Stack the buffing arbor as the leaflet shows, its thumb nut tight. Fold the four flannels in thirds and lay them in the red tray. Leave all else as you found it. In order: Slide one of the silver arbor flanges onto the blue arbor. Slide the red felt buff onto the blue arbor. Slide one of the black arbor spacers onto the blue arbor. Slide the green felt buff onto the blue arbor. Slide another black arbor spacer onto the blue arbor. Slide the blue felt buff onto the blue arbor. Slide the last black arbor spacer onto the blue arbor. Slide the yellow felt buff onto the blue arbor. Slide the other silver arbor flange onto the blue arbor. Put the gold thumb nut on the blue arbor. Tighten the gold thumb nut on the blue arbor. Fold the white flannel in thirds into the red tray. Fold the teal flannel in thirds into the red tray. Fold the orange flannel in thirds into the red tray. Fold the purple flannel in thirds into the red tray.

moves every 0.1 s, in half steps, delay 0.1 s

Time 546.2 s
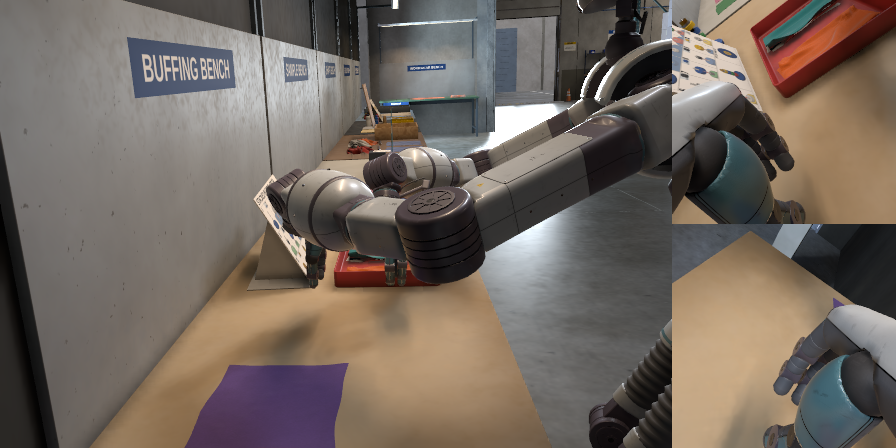C514 R527617575501600499489499401033t521532653i530584655m506585655e600580681 L480618579500600501489501401033t521468653i530415655m506415655e537562459

R451508414 L451508414e513494465
R451508414 L449508413e513494469
R451508414 L449508413e512494475
R451510414 L451510414e512494477
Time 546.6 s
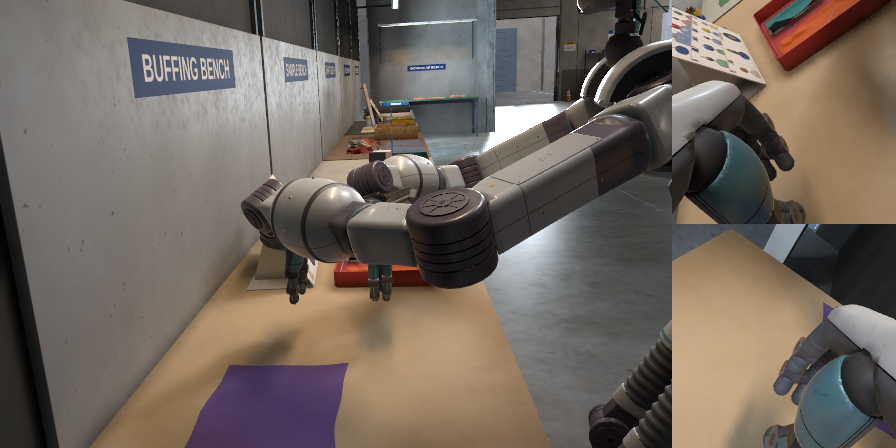C514 R517619557501600499489499401033t521532653i530584655m506585655e587581665 L470620561500600501489501401033t521468653i530415655m506415655e539562452

R449508413 L451508414e510494481
R451508414 L451510414e507496485
R451508414 L451510414e505496486
R449508413 L451508414e503494490
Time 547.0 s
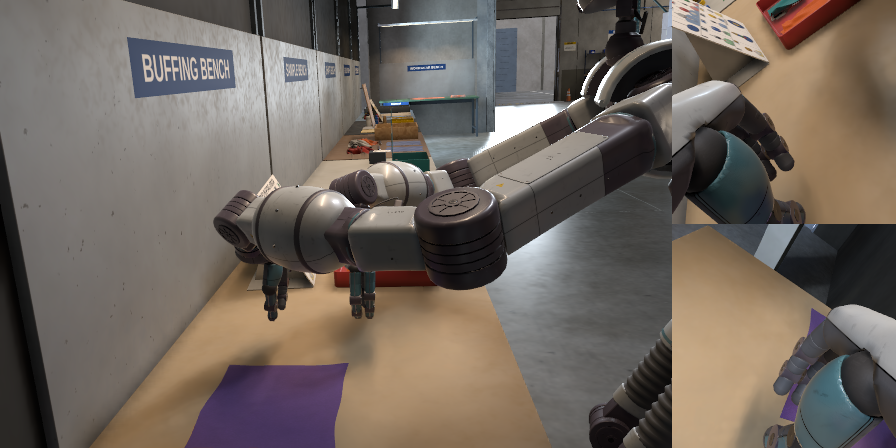C514 R507621539501600499489499401033t521532653i530584655m506585655e577580648 L460622542500600501489501401033t521469653i530415655m506415655e541561449

R451510414 L451508414e500494496
R451510414 L451508414e498494502
R453516414e465476413 L453516416e495498508
R455530418e462456423 L455530420e493504515
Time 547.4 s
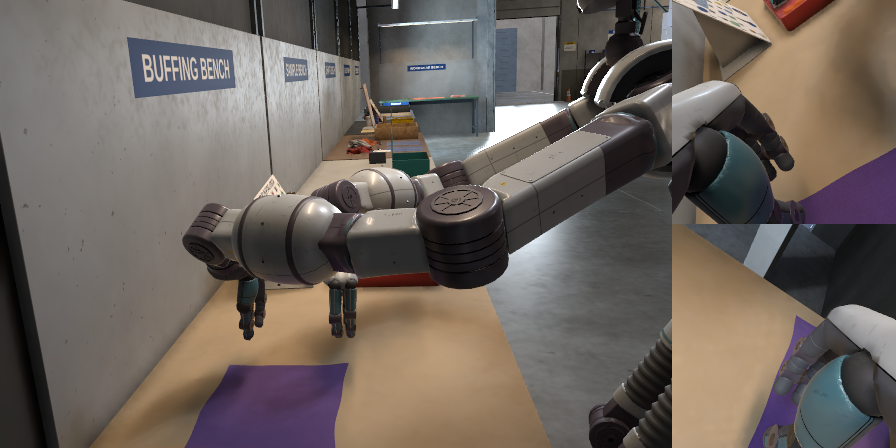C514 R498622523501600499489499401033t521532653i530584655m506585655e571579633 L451623527500600501489501401033t521469653i530415655m506415655e541560448

R458546430e464446433 L458546430e490510523
R468560453e478464448 L470560451e492516527
R482566476498500502500e495498463 L484566475e494520528
R493558493 L495556492
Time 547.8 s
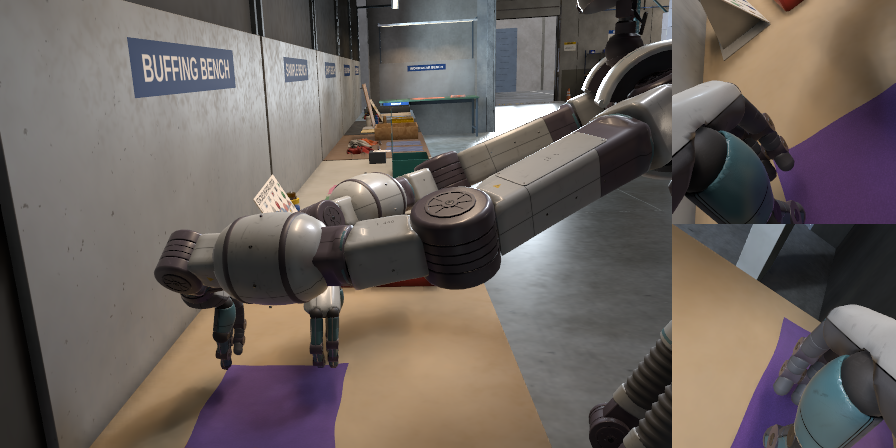C514 R489633508501600500489500401033t521532653i530584655m506585655e564570616 L442634512500600501489501401033t521469653i530415655m506415655e539563454

R498540500 L498540498
R502520502 L500520502
R502508500500500502500
hold
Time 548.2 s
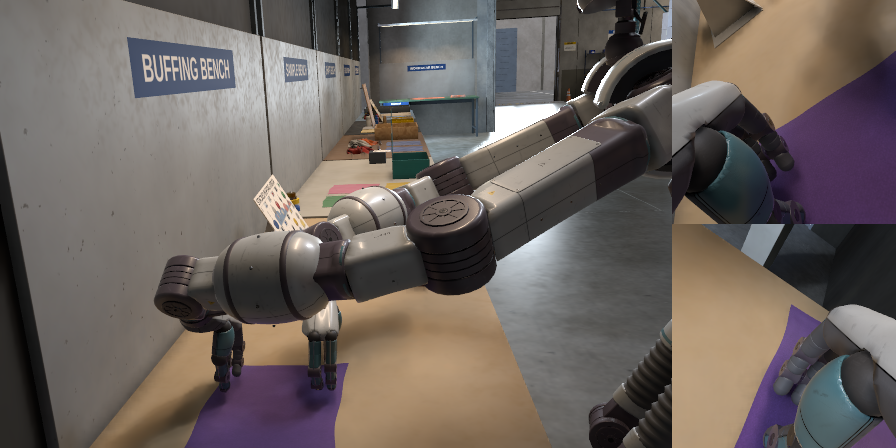C514 R488640507500600499489499401033t521532653i530584655m506585655e565573614 L441641511500600501489501401033t521469653i530415655m506415655e539565456

hold
R500502502 L500502500
R500510502 L500512500
R502520500 L500520500
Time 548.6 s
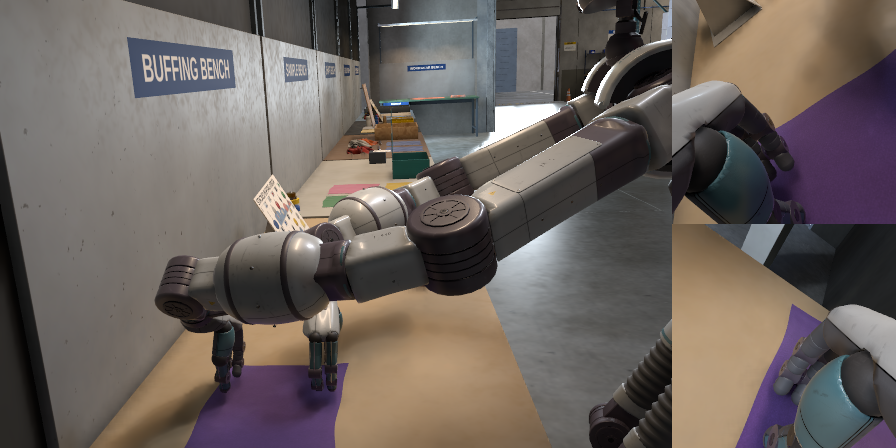C514 R488640507500600499489499401033t521532653i530584655m506585655e565574614 L441641511500600500489500401033t521469653i530415655m506415655e539565457

R502520498 L500520500
R500514500 L500512500
R500510500 L500508500
L500508500
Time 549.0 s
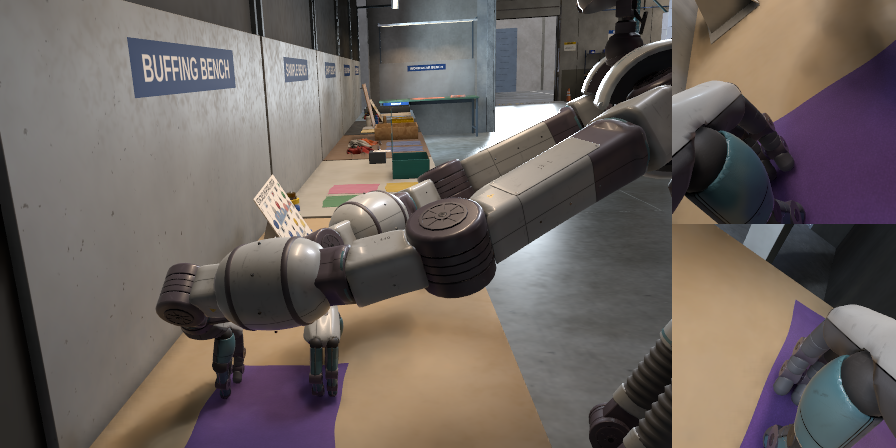C514 R489643507500600499489499401033t521531653i530584655m506585655e566575614 L441645511500600500489500401033t521469653i530415655m506415655e539567458

R500508500 L500510500
Rt501500500
hold
L498508500
Rt502500501
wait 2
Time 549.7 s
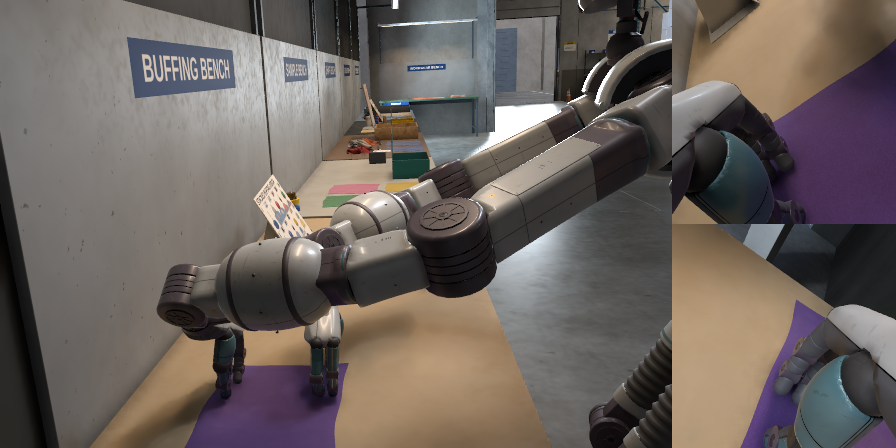C514 R489643507500600499489499401033t521532654i530584655m506585655e566575613 L442645511500600501489501401033t521469653i530416654m506415655e539567458

Rt502499500
hold
L500508500
hold
Rt502499500
Rt503499500 Li501499501
R498508502500500500500 Lm500499500
hold
R500510500t501500500i500499500m500498500 Lt500498500i500501500m500502500
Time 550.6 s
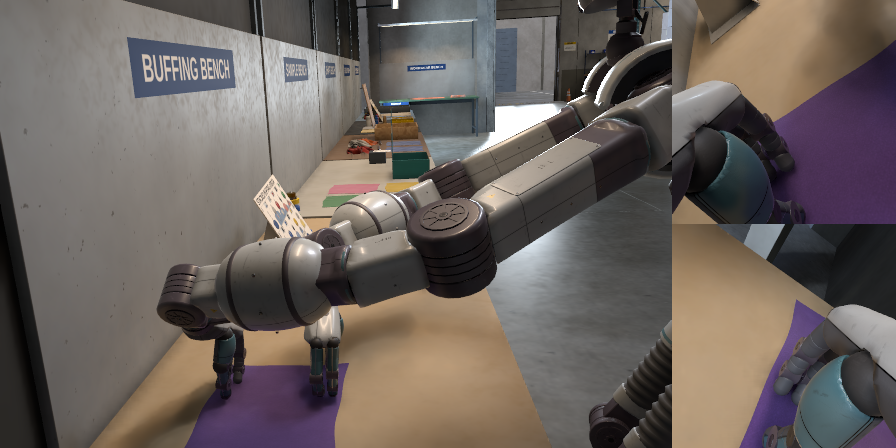C514 R489643507500600499489499401033t522531653i530584655m506584655e566575613 L442645511500600501489501401033t521469653i530416655m506415655e539567458

R500508500t500502500m500499500 Lt500496499i500503499m500502499
Rt500509499i500494499m500497499 Lt501492498i500505498m500503499
Rt501516497i500490498m500495499 Lt501490498i500506499m500503499
Rt501516496i500489497m500494498 L498506500500500500500t501490498i500506499
R498508500t501512497i500492498m500495499 L498506500t501488497i499507498m500503499
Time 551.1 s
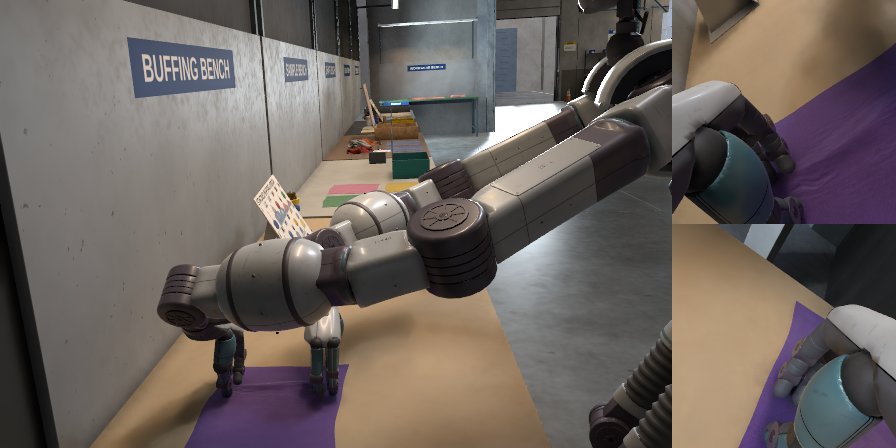C514 R489643507500600499489499401016t522542651i530577653m506580653e566575613 L442645511500600501489501401020t522461652i530422653m506419653e539567458

Rt500505499m500497500 Lt501490497i499507498m500504499
R500506502t499499501i500500501 L500506500t500495499i500504500m500503500
Rt499496502i500502501m500500501 L500506500t500500501i500501501
R500508502t499495502i500503501 L500508500t499504502i500498501
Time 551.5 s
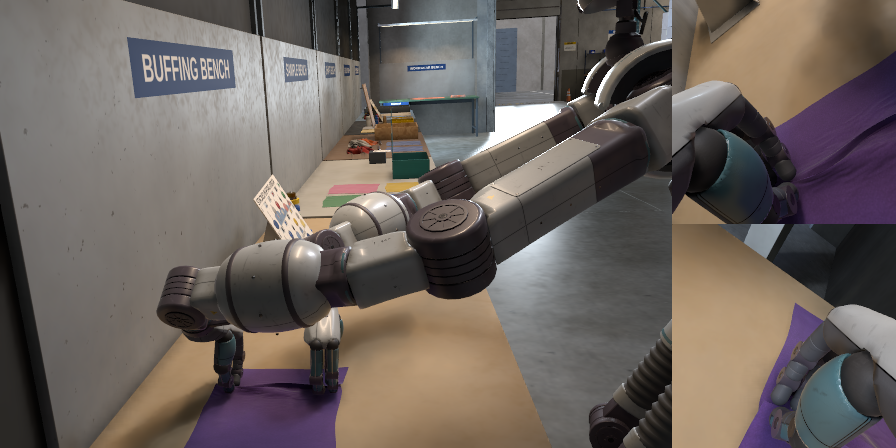C514 R489644507499600499489499401005t522548650i530571652m506575653e566575613 L442645511500600501489501401005t523451649i529429652m506423653e539567458

Rt499495502i500503502m500500501 Lt499505502i500497501m500500501
Rt499494502 Lt499505502i500497502
Rt500494502i500503501m500501501 Lt499505502i500497502m500499501
Rt500494502i500504501 Lt499505501i500496501
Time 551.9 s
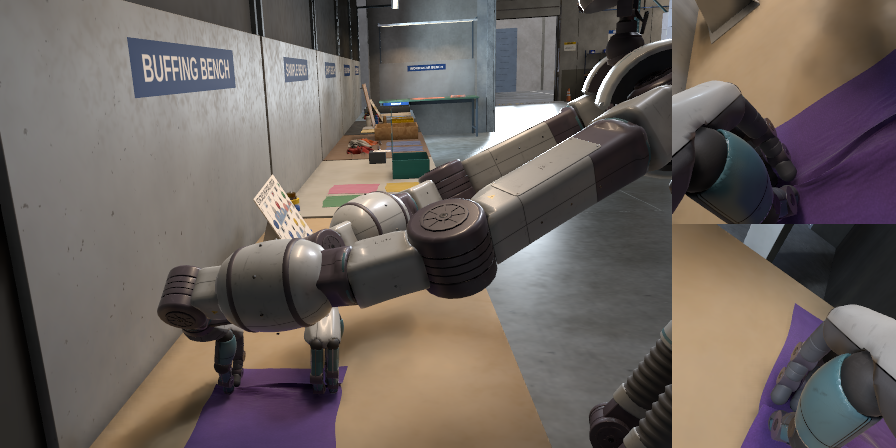C514 R489643507499600499489499401008t522546651i530572653m506575653e566575613 L442645511500600501489501401007t522454651i529428653m506423653e539567458

Rt500493502i500505501m500503501 Lt499507501i500494501m500498501
Rt500492502i500505501m500504501 Lt499508502i501493502
Rt500494502i500503501m500501501 Lt500505502i501496502m500499501
R498510502t500493502i500503501m500501501 L498510500t500502501i500497501
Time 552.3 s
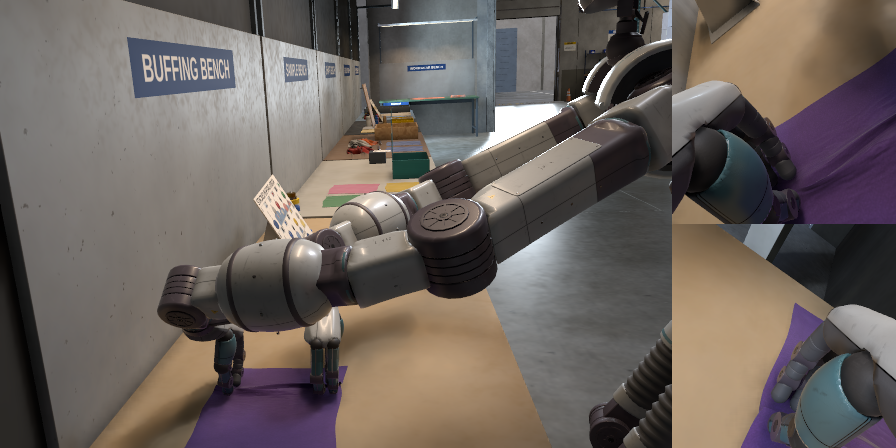C514 R489643507500600499489499401012t522544652i530575654m506577654e566575613 L442645511500600501489501401013t522457652i529426653m506423654e539567458

Rt500493502 L498510500t500496499i500501500m500501500
R498510502t500492502 Lt500494498i500503499m500502499
Rt500496501i500501501m500499500 L498508500t501493498m500503499
Rt500499500 Lt501490497i500506498m500504499
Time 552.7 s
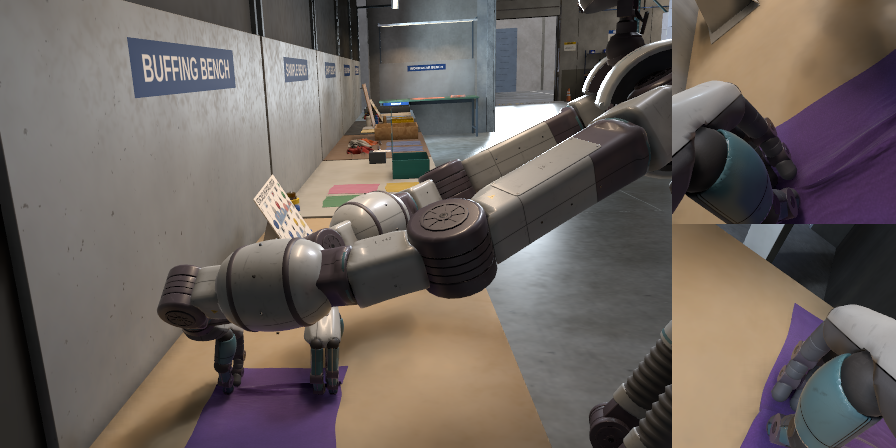C514 R489643507500600499489499401014t522542653i530577654m506577654e566575613 L442645511500600501489501401007t522453651i530428653m506424653e539567458

R500508502t500506499i500496499m500498499 L498508498t501490497i500506498
Rt501511497i500493498m500496499
Rt501511497 Lt500497499i500502500m500501500
R498508502t501506498 L500508500t500499500i500501500
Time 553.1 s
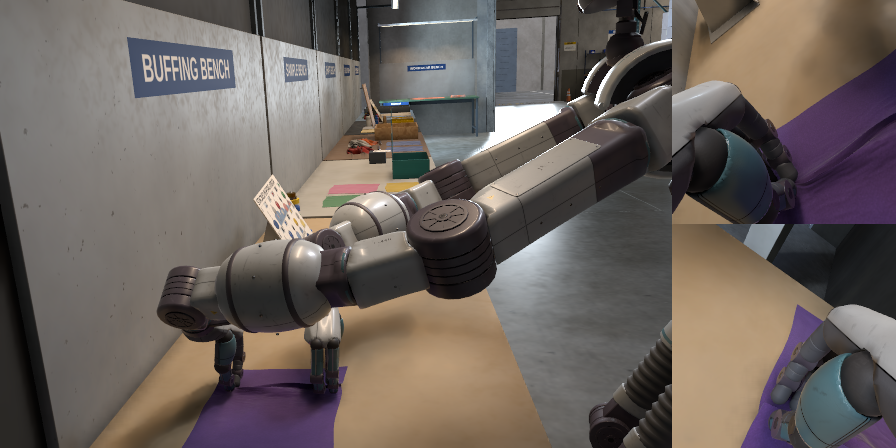C514 R489643507500600499489499401003t522549651i530571653m506574653e566575613 L442645511500600501489501401000t523446649i530432652m506428652e539567458

Rt500501500i500499500 Lt500502502i500500501m500500501
R498508502t500497501i500501500m500501500 Lt500504502i500498501m500499501
Rt499496502i500502501m500501501 Lt500504502i500497501
R500510502t499495502 L500510500t500504501i500497501m500499501
Rt499495502i500503501 Lt500505502i500497502
Lt500506502i500496502m500498501
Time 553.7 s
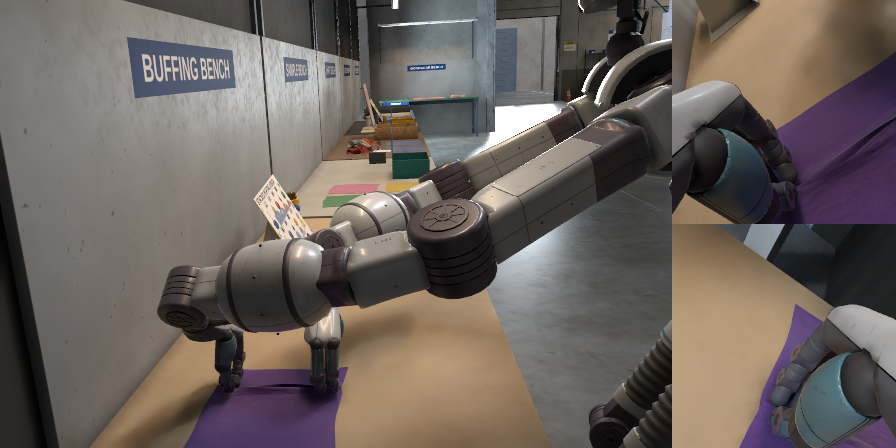C514 R489643507500600499489499401002t522550651i530571653m506572653e566575613 L442645511500600501489501401000t522449651i530431652m506428653e539567458

hold
Rt500495501i500502501 Lm500499501
hold
R498510502t500496501 Lt500503501i500497501
Rt500502500i500499500m500499500 L498510500t500499500i500499500m500501500
R498508502t501507498i500495499m500497499 L498508500t501496499i500502500
Rt501511497i500493498m500496499 Lm500501500
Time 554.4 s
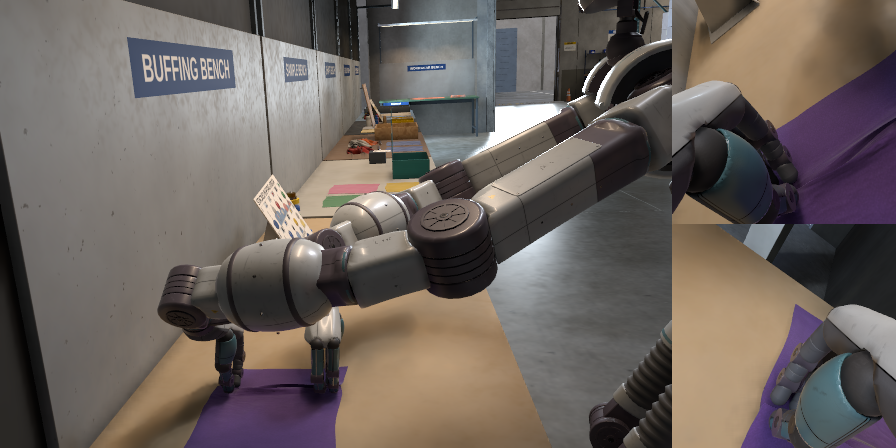C514 R489643507500600499489499401004t522548652i530572653m506572654e566575613 L442645511499600501489501401001t522451652i530431653m506428654e539567458

R498506500t501510497i500493498 L498506500t501495499i500503500m500501500
Rt501509497m500497499 Lt501491497i500506498m500503499
Ri500494498 Lt501490497m500504499
Rt501508497m500498499 L500504498t501491497i500506498
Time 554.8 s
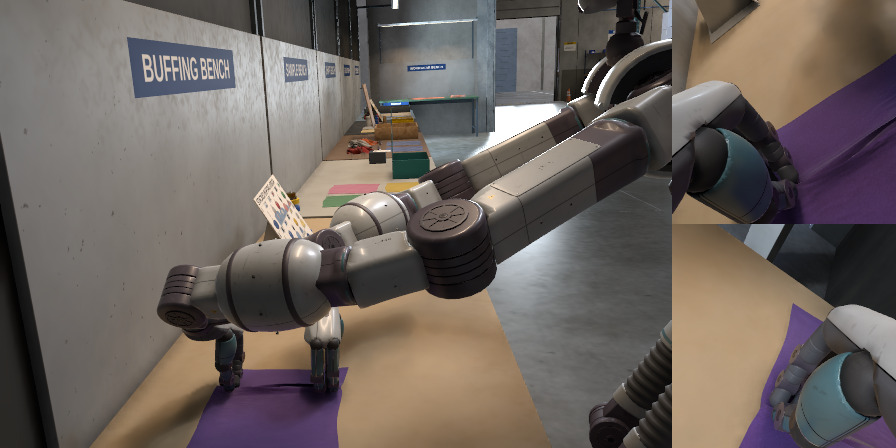C514 R489644507500600499489499401000t522555650i530568653m506568653e566575613 L442645511500600501489501401000t522446650i530433653m506430653e539567458

hold
Ri499494498 L500506500t502491497i499507498m500502500
R500506502m500499500 Li499508497
hold
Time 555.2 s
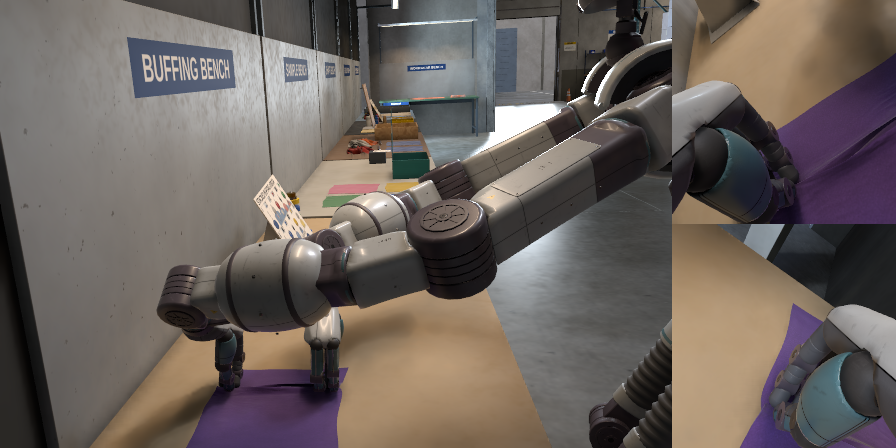C514 R489644507500600499489499401000t521555650i530568653m506567652e566575613 L442645511500600501489501401000t521446651i530433653m506433653e539567458

Rm500499500 Lt502490496i500508497m500501499
hold
Rm500499500
Lm500501500
Ri500493498
R496504502 L500504500
R496502502 L500502500
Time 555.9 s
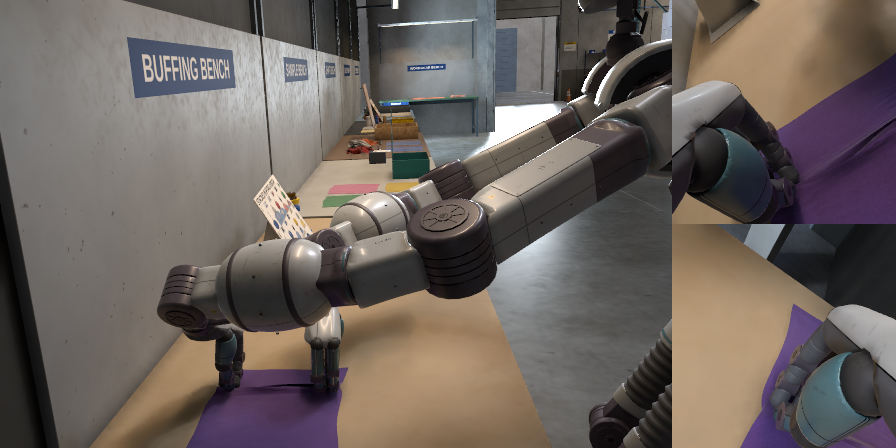C514 R489643507500600499489499401000t520555650i530568653m506567652e566575613 L442645511500600501489501401000t521446651i530433653m506434652e539567458

R498500500t503508498m500499500 L500500500
L500498500
R500498500m500498499 L500496500
R500494500t503509497i499492497 L500494500
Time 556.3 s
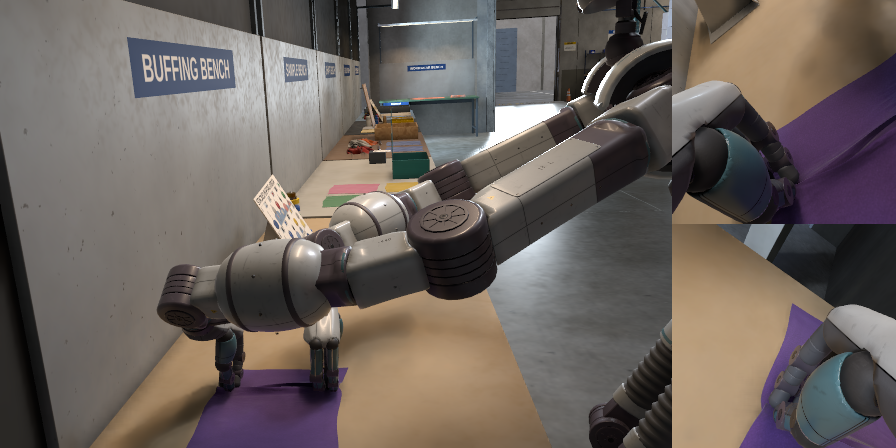C514 R489643507500600499489499401000t520556650i530567653m506567653e566575613 L442645511500600501489501401000t521445650i530433653m506434652e539567457

R500492500m500498499 L500494500
R500492500 L500494500
R500494500 L500492500
R500490500 L500488500
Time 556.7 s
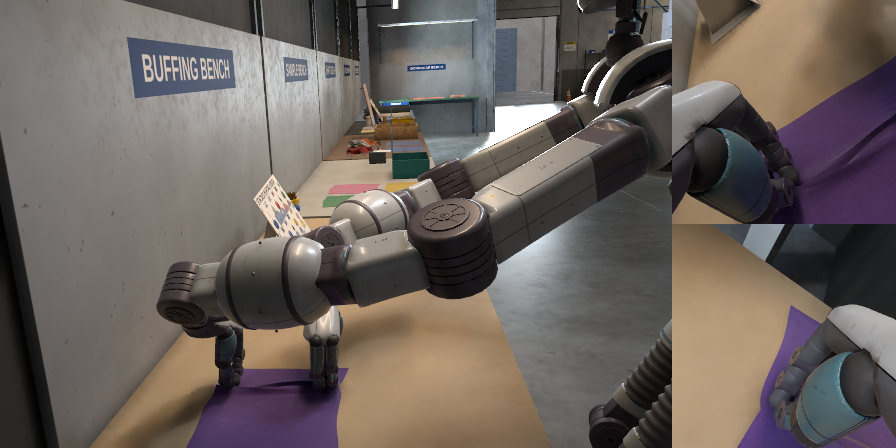C514 R489642507500600499489499401000t520556650i530568654m506566652e565574614 L442643511500600501489501401000t521445650i530433653m506434652e539566457

R500488500 L500486498t502491497
R500486500 L500486498t500507503i500498501m500497502
R500492500 L500492500t500504503i500501501m500501502
R500496500t501492503i500503501m500504502 Lt500502502i500502501
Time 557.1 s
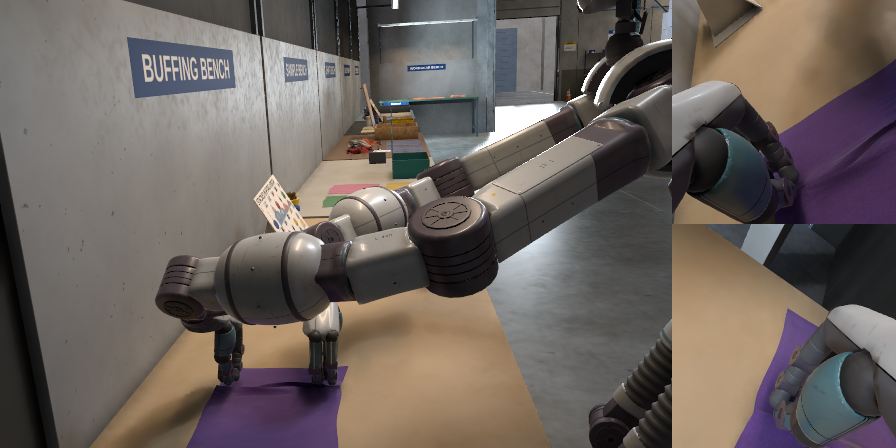C514 R488639507500600499489499401000t520556650i530568654m506566652e565573614 L442640511500600501489501401000t521448652i530432654m506433653e539565456

Rt501495503i500499501m500500502 Li500504500
Rt501490502i500502501m500504502 L500500500t501498499i500501499m500500499
R498500502t501490501i500505500m500506501 Lt501502499i500497499m500496500
R498498502t500488500i500509500m500510500e496486502 L502498498t501510500i500490500m500489501
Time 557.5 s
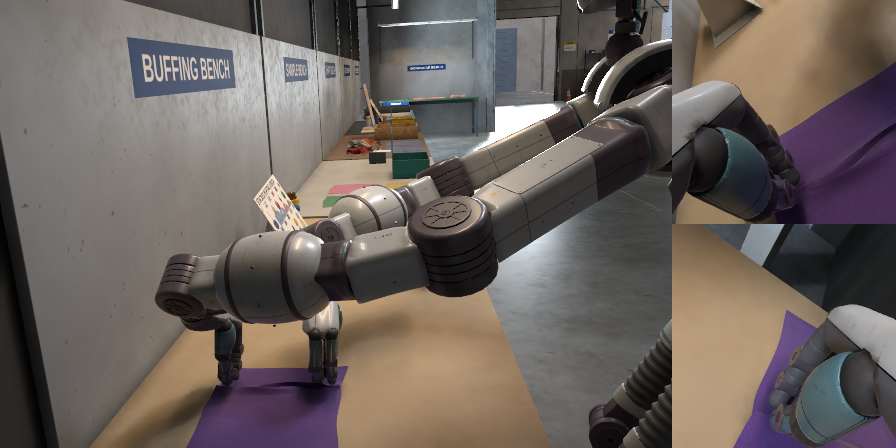C514 R488639507500600499489499401000t521548653i530569655m506569654e565573614 L442640511500600501489501401000t521449653i530433654m506435654e539565456

R496498502t500490500i500509500m500510500e492480503 L506496499t500516501i500486501m500485501
R494496503i500506500m500506500e492478503 L508494499t500514500i500488500m500487500
R494498505 L512498499t500508500i500493500m500493500
R490494505 L512496499
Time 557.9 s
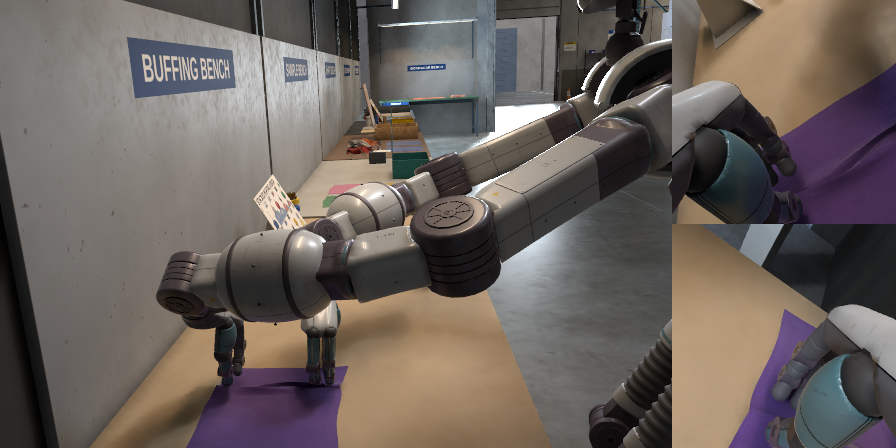C514 R488638508500600499489499401022t521537653i530579654m506579655e564569615 L443639511500600501489500401024t521464653i530419654m506419654e540565453

R490500505 L512498499
R490502503 L512500499
R490504503 L514502499
R492506503 L514506499
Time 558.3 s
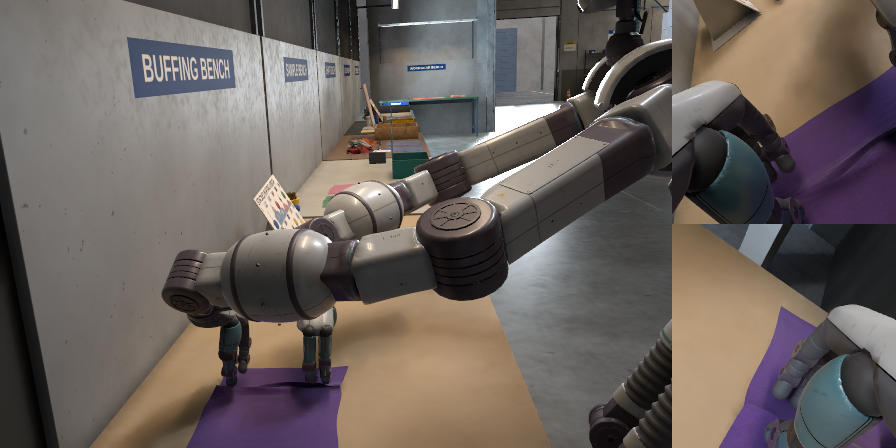C514 R485638509500600499489499401023t521537653i530579654m506579655e563569614 L445639511500600501489500401028t522466653i530418654m506418655e542565450

R494510503 L510510499
R496510502 L506512499
R498510500 L502512498
R500510498 L500510498
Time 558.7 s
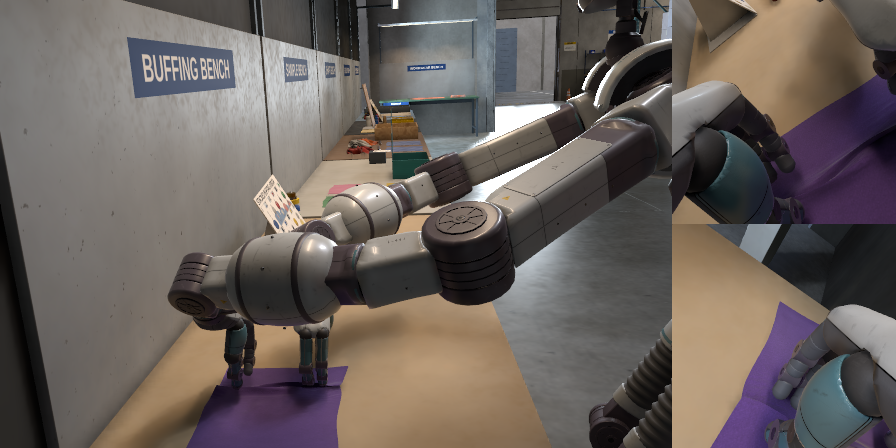C514 R484640509500600499489499401023t521537653i530579654m506579655e564570613 L447641511500600501489501401028t522466653i530418654m506418655e543566449

R500508498 L500508500
R500506500 L500508500
R500504500
hold
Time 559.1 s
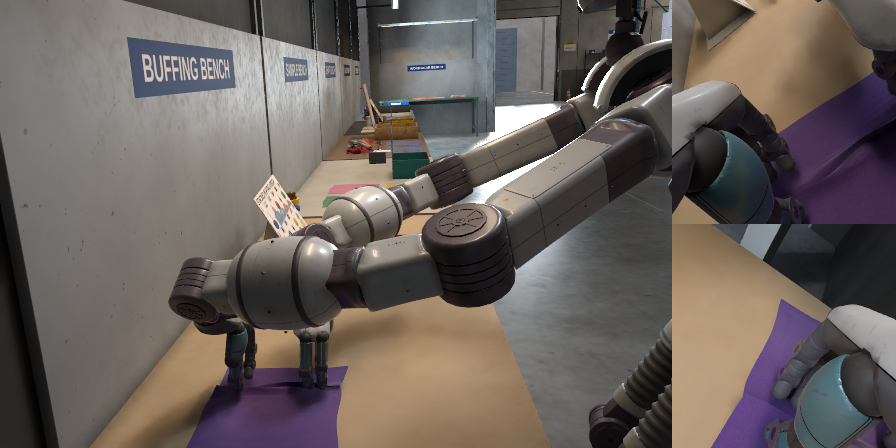C514 R484641509500600499489499401023t521537653i530579654m506579655e564571612 L447642510500600501489501401028t522466653i530418654m506418655e543567449

hold
hold
R500502502 L502504500
R499508506 L504510498
R499512506 L504514498
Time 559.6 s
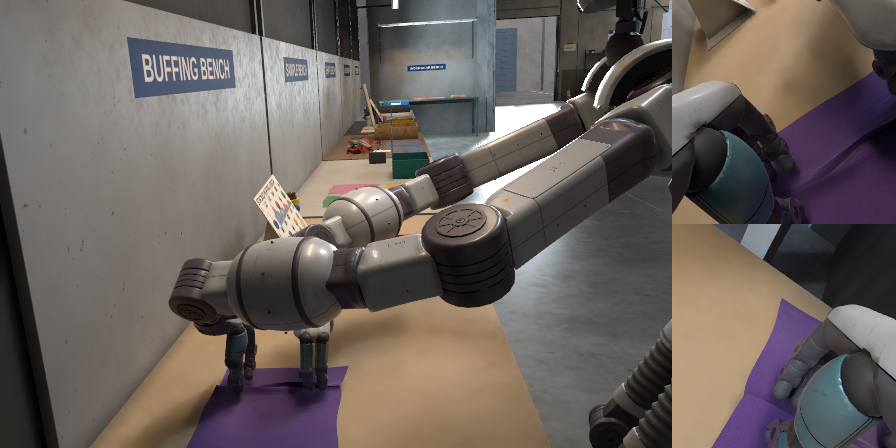C514 R484642509500600499489499401023t521537653i530579654m506579655e564571612 L448643510500600501489501401028t522466653i530418654m506418655e543567449

R500510504 L502512498
R500506500 L500508500
R500506500
L500506500
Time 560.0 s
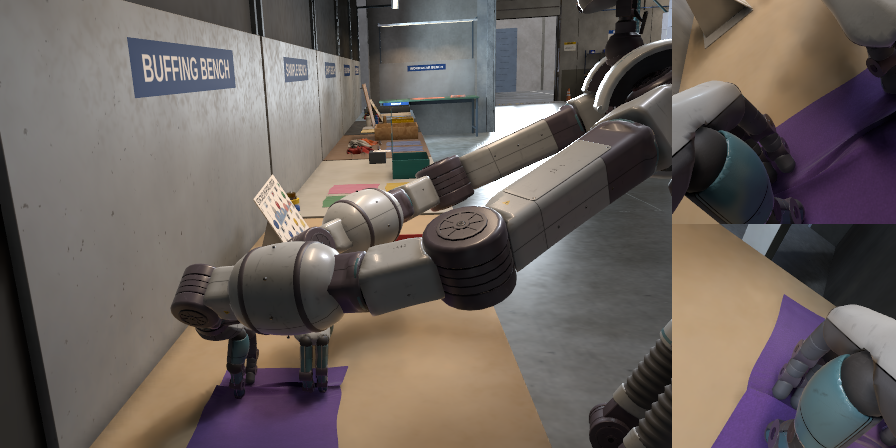C514 R484643510500600499489499401023t521536653i530579654m506579655e564572612 L448645510500600501489501401028t522466653i530418654m506418655e544568450

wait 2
Lt500501500
R500508500t501501500 Lt500499500
Rt501505499i500498499m500498499 Lt500495499i500503499m500502499
R500506500t501509498i500495499m500497499 L498506500t501489498i499506499m500504499
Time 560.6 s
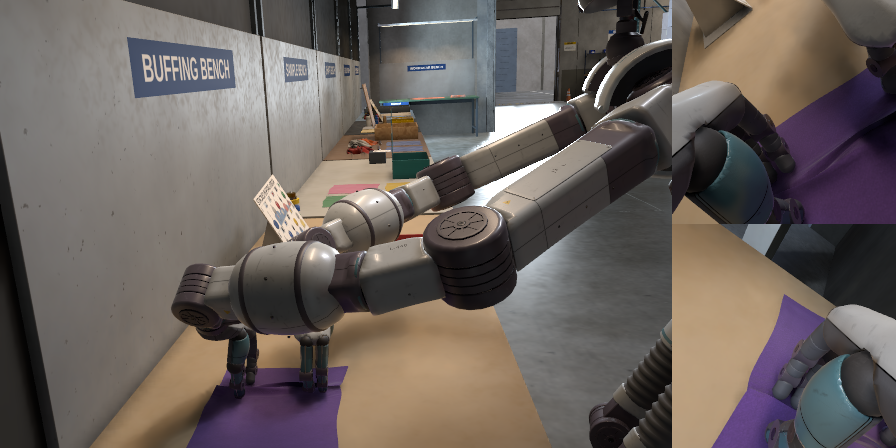C514 R484643510500600499489499401022t521537653i530579654m506579654e564572612 L448645510500600500489500401026t521465653i530418654m506418654e544568450

Rt502513497i500493498m500496499 Lt501484496i499509498m500505498
R498504498t502514496i500492498m500496499 Lt501486497i500508498m500505499
R498504500t501511497i500493498m500496499 L500504500t501490497i500507498m500504499
L500504500m500503500
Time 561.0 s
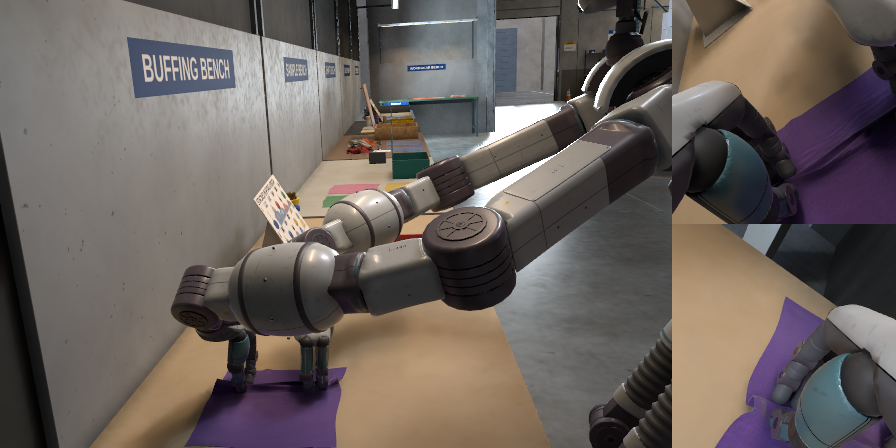C514 R484644510500600499489499401001t523551649i530571652m506574653e564572612 L448645510500600501489501401002t523449649i530428652m506425653e544569450

Rt500502500i500498500 Lt500499500i500501500
R500504500t500500501i500499501 L500504500t500503502i500499501m500500501
R500506500t499497502i500501501m500500501 Lt499505502i500498501m500499501
Rt499496502 L498506500t499505502i500497502
Rt499496501i500502501 L498506500500500498500t499505502m500499501
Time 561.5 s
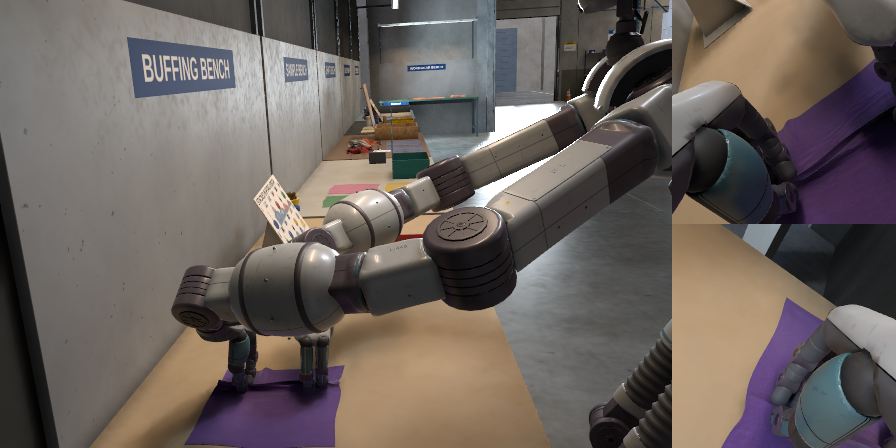C514 R484643510500600499489499401001t522550651i530570653m506573653e565572612 L448645510500600501489501401004t522451651i530428652m506426653e544569450

hold
Rt500495501i500503501m500501501 Lt500505501i500497501m500499501
Rt500494502i500504501m500502501 Lt500505502i500496501m500498501
Rt500493502i500504502m500501501 Lt500501500i500499500m500499500
